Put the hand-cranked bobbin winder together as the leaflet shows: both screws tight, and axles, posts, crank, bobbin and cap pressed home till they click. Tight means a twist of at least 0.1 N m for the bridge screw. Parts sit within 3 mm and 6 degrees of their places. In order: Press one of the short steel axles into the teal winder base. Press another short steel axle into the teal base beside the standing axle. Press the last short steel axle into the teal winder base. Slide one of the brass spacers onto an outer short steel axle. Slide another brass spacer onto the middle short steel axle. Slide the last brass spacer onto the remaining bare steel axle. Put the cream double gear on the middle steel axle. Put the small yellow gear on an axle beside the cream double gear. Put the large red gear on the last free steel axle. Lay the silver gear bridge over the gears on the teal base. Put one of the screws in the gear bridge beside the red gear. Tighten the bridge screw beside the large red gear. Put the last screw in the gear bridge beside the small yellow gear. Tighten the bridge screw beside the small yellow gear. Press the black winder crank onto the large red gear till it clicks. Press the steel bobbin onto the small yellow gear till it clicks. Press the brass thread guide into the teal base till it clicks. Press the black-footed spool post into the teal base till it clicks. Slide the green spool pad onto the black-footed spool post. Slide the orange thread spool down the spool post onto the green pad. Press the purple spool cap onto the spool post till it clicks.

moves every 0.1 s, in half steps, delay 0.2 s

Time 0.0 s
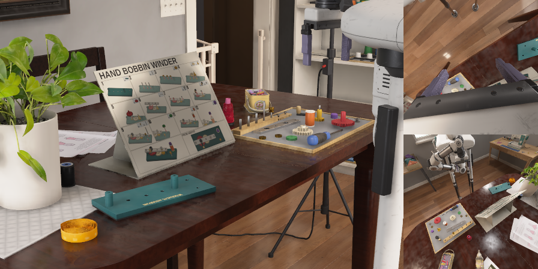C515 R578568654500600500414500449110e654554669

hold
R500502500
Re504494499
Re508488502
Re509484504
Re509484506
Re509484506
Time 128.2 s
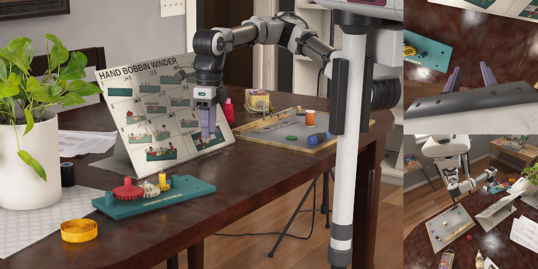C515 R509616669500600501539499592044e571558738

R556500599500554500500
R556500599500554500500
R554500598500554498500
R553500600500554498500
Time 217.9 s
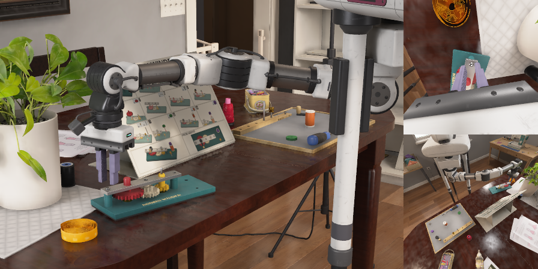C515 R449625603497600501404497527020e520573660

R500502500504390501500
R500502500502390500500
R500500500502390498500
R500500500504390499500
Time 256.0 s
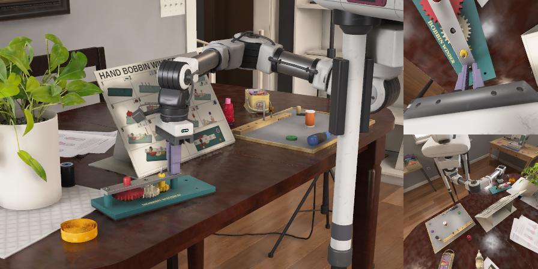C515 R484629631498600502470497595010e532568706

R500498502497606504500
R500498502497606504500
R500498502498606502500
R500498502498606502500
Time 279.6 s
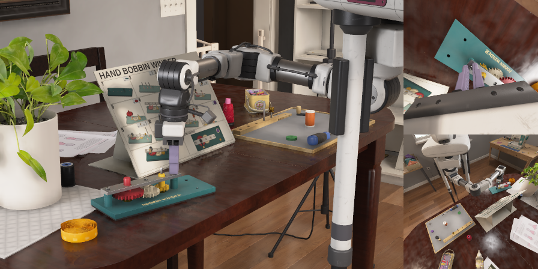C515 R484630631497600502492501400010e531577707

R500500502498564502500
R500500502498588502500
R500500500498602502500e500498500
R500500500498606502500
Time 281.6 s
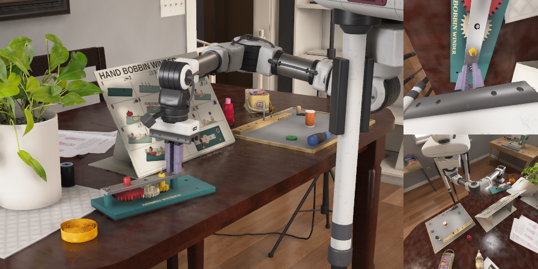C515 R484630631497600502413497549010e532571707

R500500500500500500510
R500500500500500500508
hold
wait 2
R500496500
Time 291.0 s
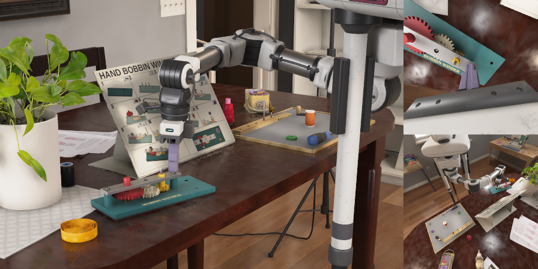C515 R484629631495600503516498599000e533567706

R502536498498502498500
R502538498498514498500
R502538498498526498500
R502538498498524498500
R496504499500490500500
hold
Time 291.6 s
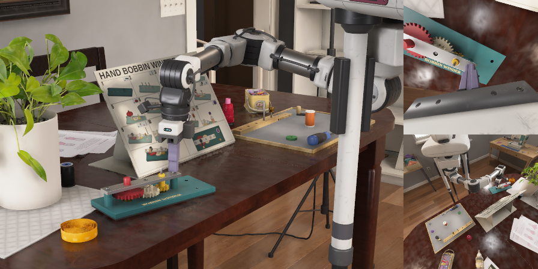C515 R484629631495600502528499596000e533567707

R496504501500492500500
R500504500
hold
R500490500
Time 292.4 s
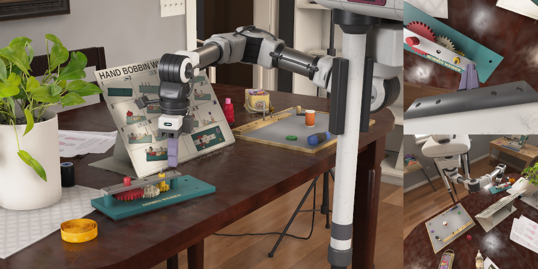C515 R485623633496600502520499598000e535563708

R554478588500500500540
R555486591500500498529
R555488591e577502575
R557492593e582508571
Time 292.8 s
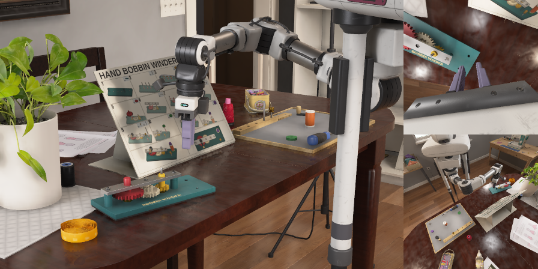C515 R496617651495600502520499598040e549560724

R557496593
R557500593
R557500593
R557502593
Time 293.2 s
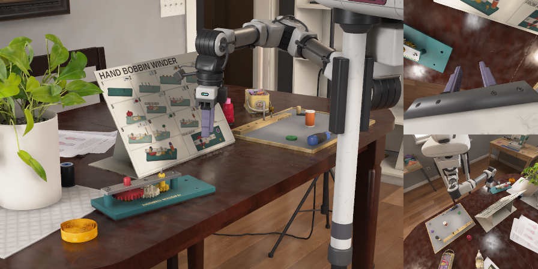C515 R508616670496600502520499598041e568562738

R557502593498500498500
R557500593
R557500591e603522525
R555502591e600526518
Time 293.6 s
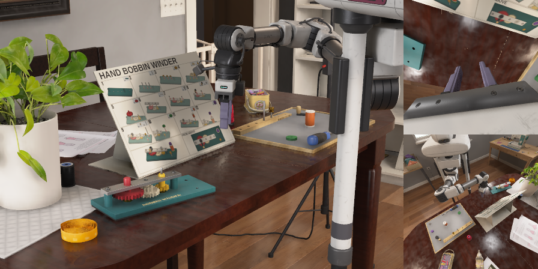C515 R520616691496600501520500598041e591565748

R555500593500500498500e600526512
R557500593e599522504
R557502593e596520497
R557502593e591522492
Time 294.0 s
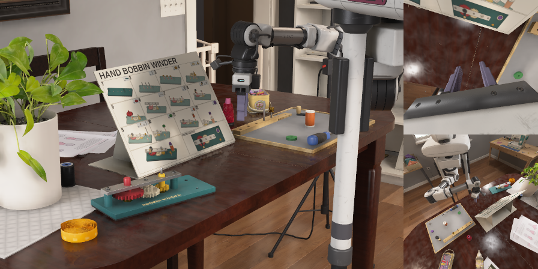C515 R531616708497600501520500598041e608570751

R557502593e589502483
R557504591500500498500e586484476
R557506591
R555510591
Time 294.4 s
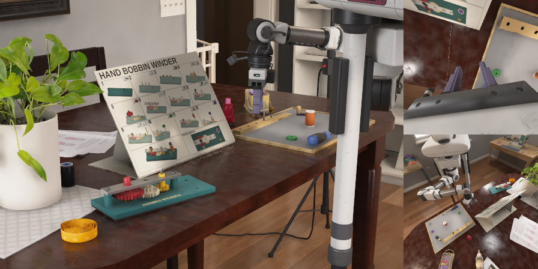C515 R545617730497600501520500598041e634572748

R555512593
R557512593502500498500
R557512591
R555512591500500498500
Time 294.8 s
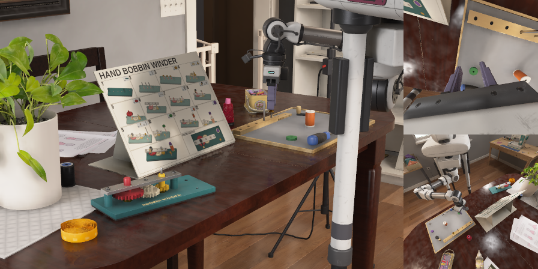C515 R557619750498600501519500598041e647576743

R555512591
R557512593
R557512593
R557510591
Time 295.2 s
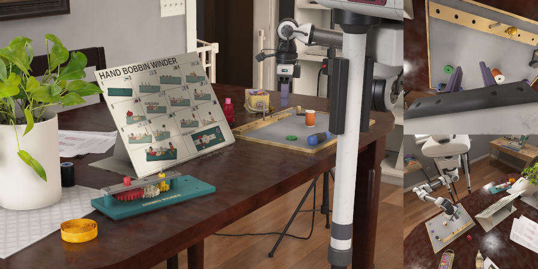C515 R569621770498600500519500598041e654578740

R555510591500500498500
R555512593
R555512593
R554510588
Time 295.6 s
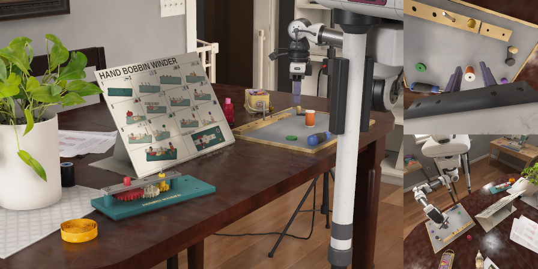C515 R582624790499600500519501598041e655580739

R551510584502500498500
R543510572
R531506557
R519504536
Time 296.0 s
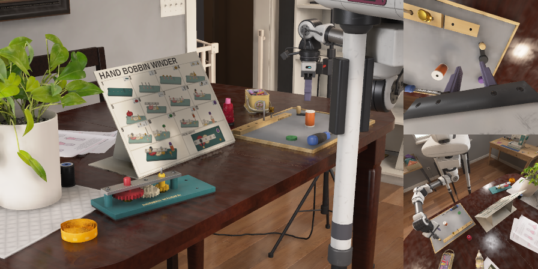C515 R593626807500600500519500598041e652580741

hold
R502500502
hold
hold
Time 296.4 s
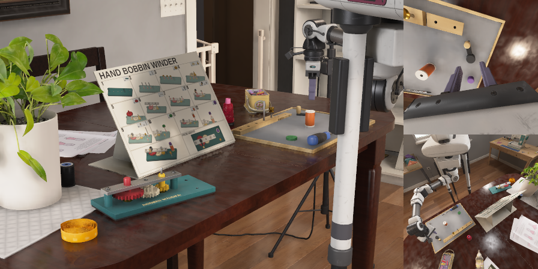C515 R596627812500600500519500598041e651580742

R498522500500504500500
R498544502500506500500
R498554502e502534500
R498550500
R498546500
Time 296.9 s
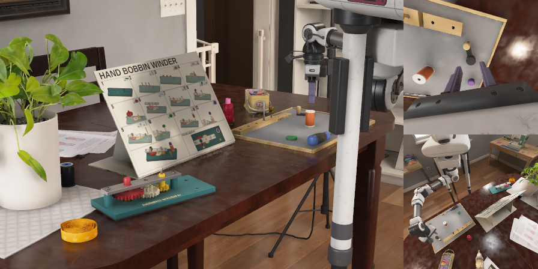C515 R596633812500600500522500598041e651584742

R500538500
R500524500
hold
hold
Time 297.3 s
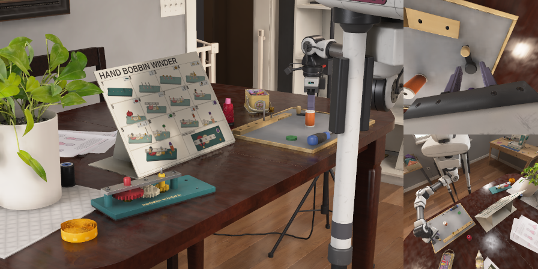C515 R595642812500600500522500598041e651588742

R500498500500500500460
hold
hold
hold
hold
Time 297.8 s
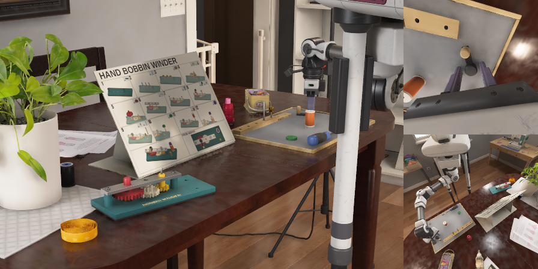C515 R595642812500600500522500598034e651588742

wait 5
R502502500
hold
hold
R498476498
R494450491500498500500
R476436467500488500500
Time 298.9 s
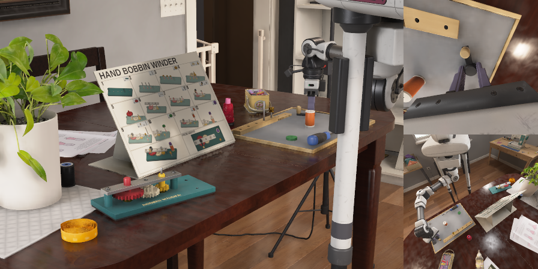C515 R595642812500600500522500598026e652588742

R459440441500478500500
R448448422500474498500
R442460413498472500500
R438472410498468500500
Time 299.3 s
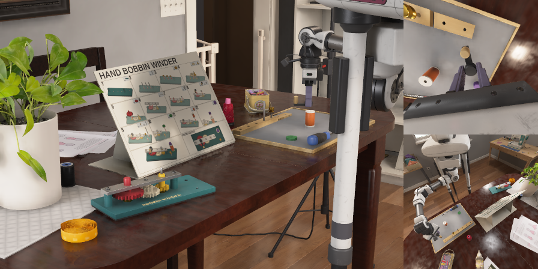C515 R589629803500600501511499599026e654581740

R439480408498468500500
R437484406498468500500e489482504
R437486406498468500500e489468502
R437488406498466500500e480470506
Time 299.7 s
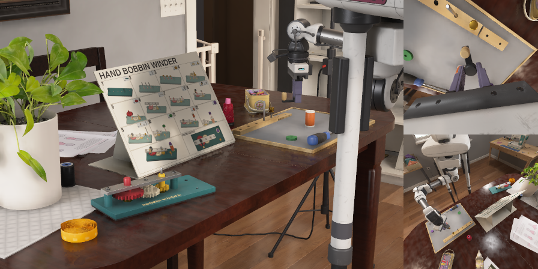C515 R576623784501600501488499599026e653578740

R435486405498466502500
R435486405498468502500
R437486408500468500500
R437486408500468500500
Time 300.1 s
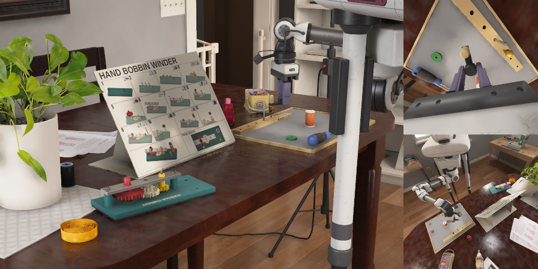C515 R563620764500600501464500593026e648573742

R437486408500468500500
R437488406498468500500
R437488406498468500500
R437492408498468500500
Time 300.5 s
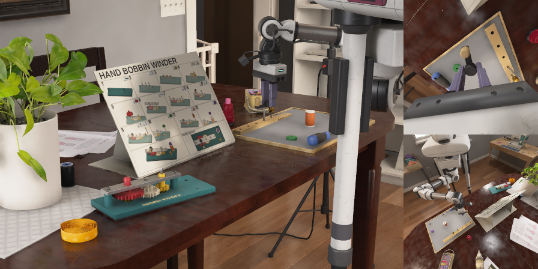C515 R549617744501600501443499582026e636570746

R439496408500468500500
R439500406500468502500
R437500406500468502500
R437500408500468500500
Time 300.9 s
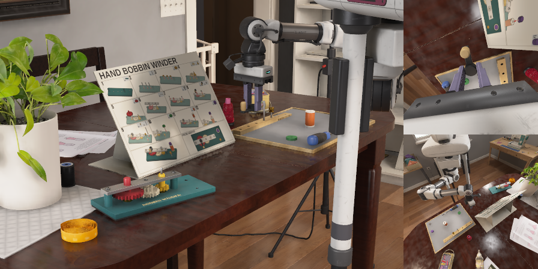C515 R536616724501600501425500566026e618567750

R437500408500468500500
R437500406498468500500
R437500406498468500500e393502485
R437500408500468502500
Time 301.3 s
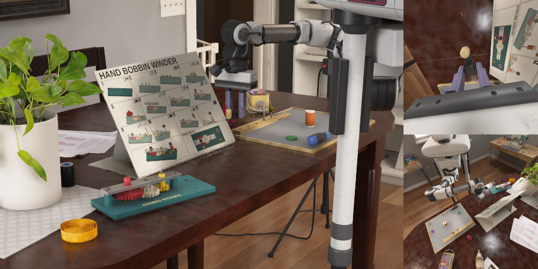C515 R522616704501600502411500546026e595565748

R437500408500466502500
R439500406500466500500
R439500406500468500500
R437500408500468502500
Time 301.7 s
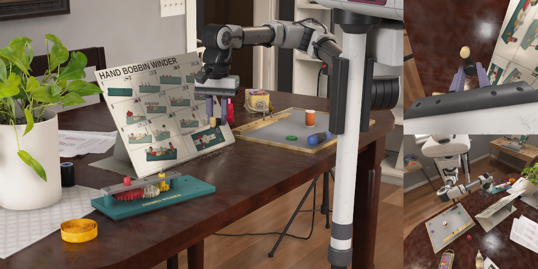C515 R508616683501600501403500523026e572564741

R437500408500468502500
R437500408500468502500
R437500408500468502500
R437502408500468500500
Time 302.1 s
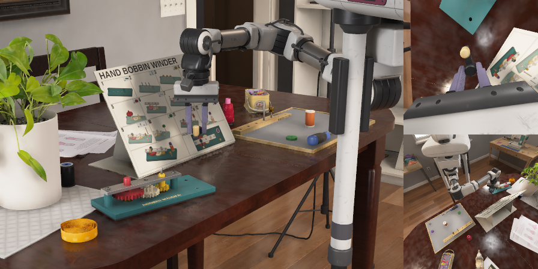C515 R495616663500600502400500499026e551564728

R439504406500468500500
R439506406500468502500
R437506408500468502500
R437506408500468502500
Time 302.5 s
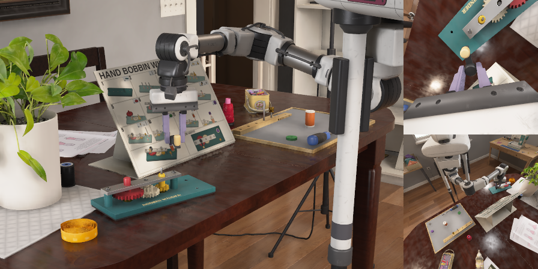C515 R481616643500600502403501475026e535565710

R437506408500468502500
R438506412500470502500
R443506419500472502500
R456506436500476502500
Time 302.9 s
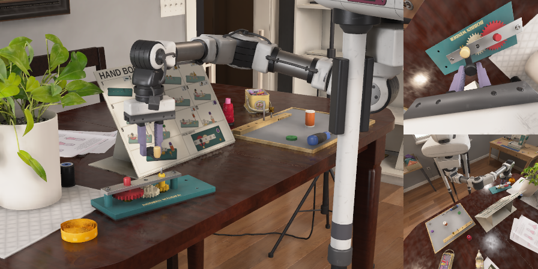C515 R468618623500600502412501452026e524568688

R468504455500482502500
R482502478
hold
hold
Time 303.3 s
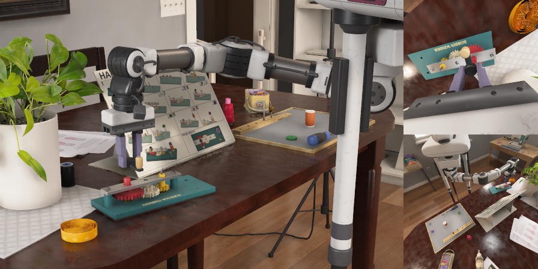C515 R459619610499600501421500439026e521569674

hold
R500500500
R500504500
R500510500
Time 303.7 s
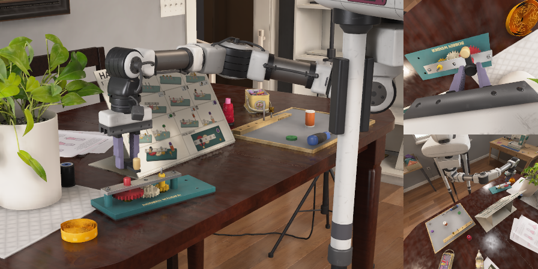C515 R459619610499600501421500439026e521569675

R500512500
R500512500
R500512500500498500500
R500512500
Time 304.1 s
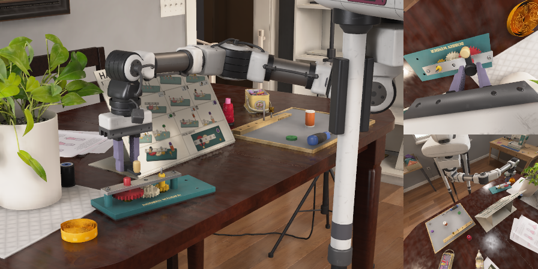C515 R459621610499600501421500439026e521570675

R500510500
R500510500
R500512500
R500512500
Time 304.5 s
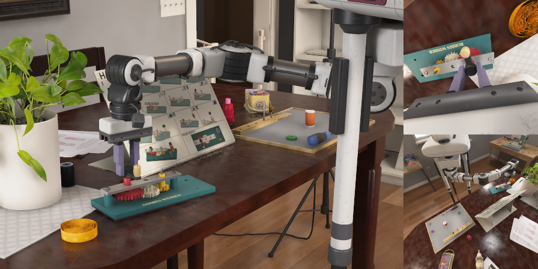C515 R459623610499600501421500438026e521572675

R500512500
R500512500
R500512500
hold
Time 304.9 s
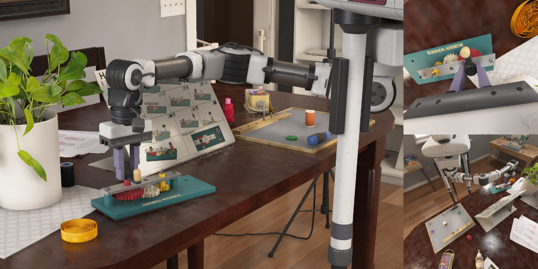C515 R459626610499600501421500438026e521573675

R500502500
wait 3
R498508500
R498514500
R500518500
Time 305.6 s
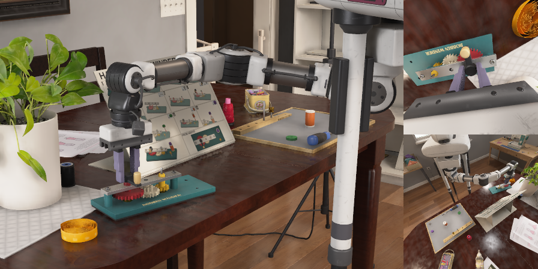C515 R459627610499600501421500438026e520574675

R500522502
R500522502
hold
hold
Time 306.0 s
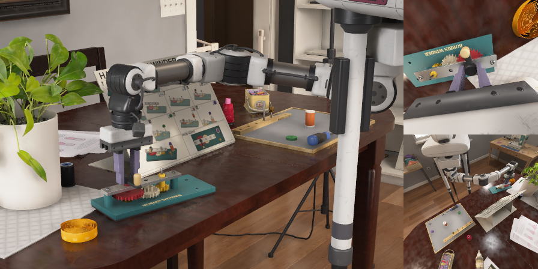C515 R459628610498600501421499438026e520574676

R500512502
R500502502502500500511
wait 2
R500500500
hold
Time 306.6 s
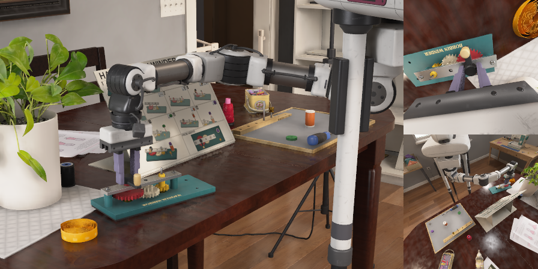C515 R459628610498600502421500438037e520574676

hold
hold
R500474500
R503448505500502500497
R520440522498512500500
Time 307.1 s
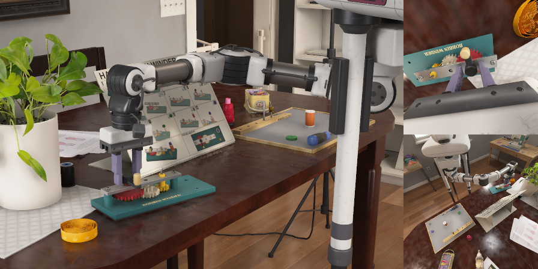C515 R459628610498600502421500438037e521573675

R542450545500524498500
R560470565500536498500
R571490575500544498500
R576500580498546498500
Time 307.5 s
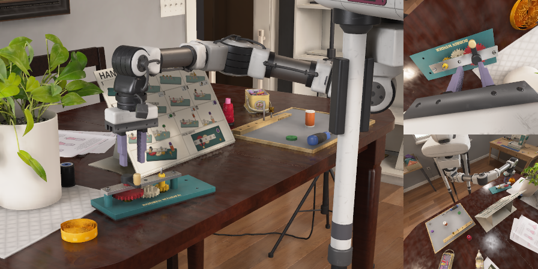C515 R465616617498600502414500449034e524566687

R578502581498546500500e549494602
R578502581500546498500e554498597
R578502581500546498500e558494587
R576502580500546498500e567488585
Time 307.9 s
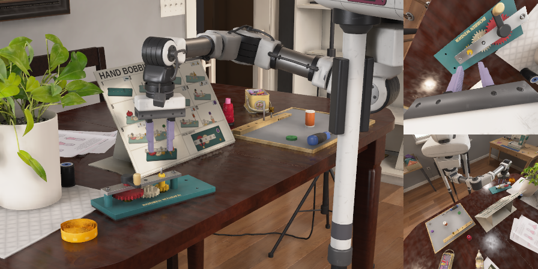C515 R481616634498600502402499480034e535565709

R576500580498548498500
R578500581498548498500
R578500581500546498500
R578502581500546498500
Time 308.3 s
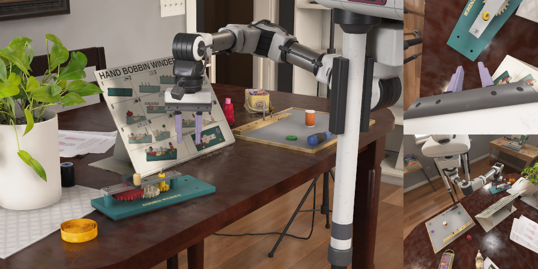C515 R497616651499600502401499515034e551562726

R576502580500546498500
R576500580498546498500
R576500580498546500500
R576502580500546500500
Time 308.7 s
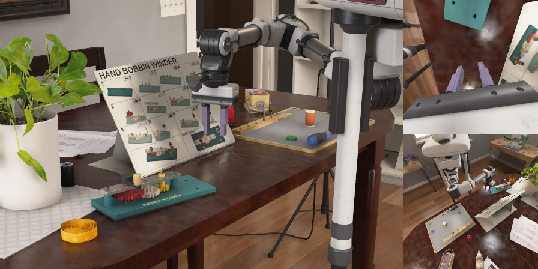C515 R514616668500600502412499547034e572560740

R576502580500546498500
R576500580500546498500
R578500581500546498500e629512518
R578500581500546498500
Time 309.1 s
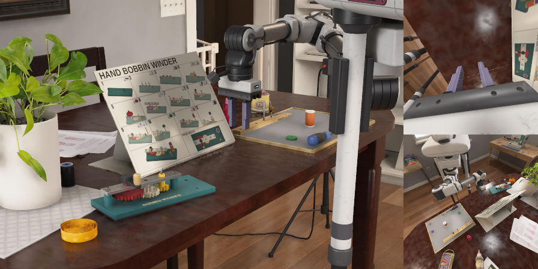C515 R530616685500600501433500574034e599560748

R576500580500546500500
R574500580500546500500
R574502580500546500500
R576502578500546498500
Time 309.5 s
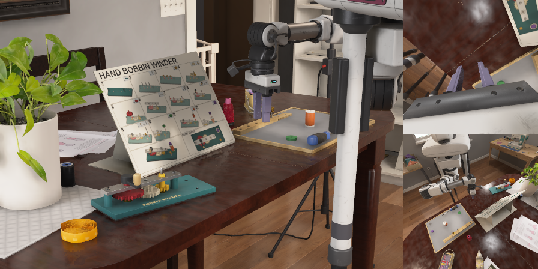C515 R547616703500600500463500593034e628563747

R576504578500546498500
R574508580500546500500
R574512580500544500500
R576512580500544498500
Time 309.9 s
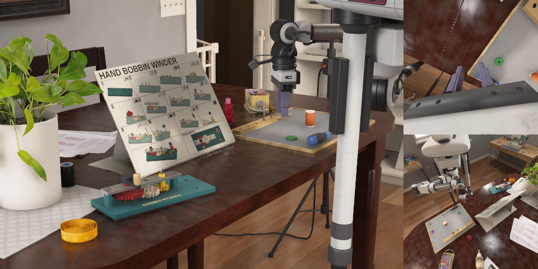C515 R563617720501600500497500600034e653567738

R576512580502546498500
R574512578502546500500
R574512578502546500500
R574514580500544500500e545518458
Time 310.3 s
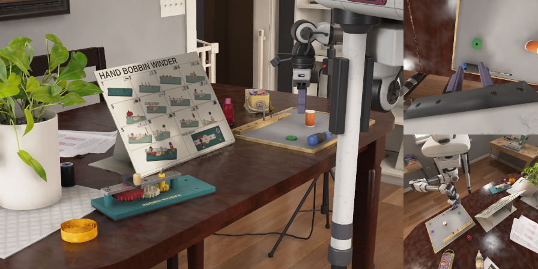C515 R579619737500600500530500595034e670570727

R574512580500544498500e536514464
R576512580500546498500
R576512580502546500500
R574512580502544500500
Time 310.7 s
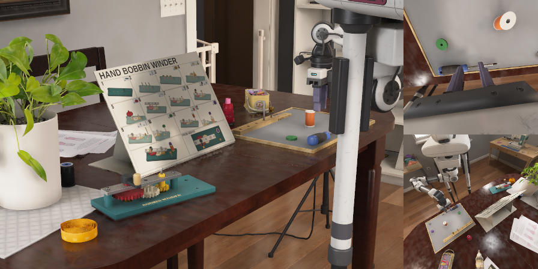C515 R596622754500600499560500580034e678573718

R574512578500544498500
R574514578500546498500
R574512578502546500500
R570512577502542500500
